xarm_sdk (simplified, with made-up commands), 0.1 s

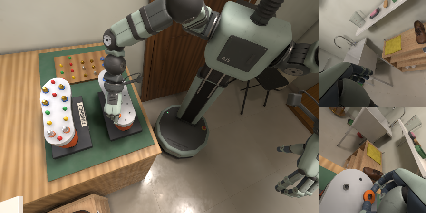R 513 -341 172, 0 0 -100, 94 35 0, 11, tips 15 22 90, 15 54 92, 5 37 55, -8 35 49. L 546 136 379, 0 0 -100, -100 0 0, 81, tips 13 10 103, 18 -89 104, 3 -89 105, -11 -90 102. Base. Camera 750 -158 737, -53 -8 -84, -38 91 15
right.set_servo_cartesian([512.6, -341.2, 172.1, -179.9, 0.0, 110.3])
right.set_gripper_position(114)
right.move_thumb(14.7, 22.1, 90.4)
right.move_index(15.1, 53.9, 91.5)
right.move_middle(5.4, 37.1, 54.7)
right.move_ring(-8.3, 34.8, 48.9)
left.set_servo_cartesian([545.7, 135.9, 379.2, 179.9, 0.0, -90.0])
left.set_gripper_position(850)
left.move_thumb(12.6, 10.3, 103.3)
left.move_index(17.8, -89.0, 104.3)
left.move_middle(3.3, -89.5, 105.3)
left.move_ring(-10.6, -90.1, 102.1)
base.move(0.0, 0.0, 0.0)

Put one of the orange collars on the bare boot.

right.set_servo_cartesian([512.6, -341.2, 172.1, -180.0, 0.0, 110.3])
right.set_gripper_position(214)
right.move_thumb(13.7, 15.2, 90.4)
right.move_index(14.2, 62.9, 91.5)
right.move_middle(5.4, 36.1, 58.7)
right.move_ring(-8.3, 33.8, 51.8)
left.set_servo_cartesian([545.6, 136.1, 379.4, 179.9, 0.0, -90.0])
